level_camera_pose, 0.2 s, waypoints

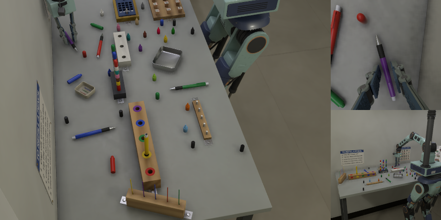R -391 1118 1353, 6 99 -10, -87 0 -49, 26. Base. Camera 1921, 0 76 65, 100 0 0
R402779588506599490413500451026 B500500500

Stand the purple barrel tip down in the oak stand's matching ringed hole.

R402780588506599490413500450000 B500500501
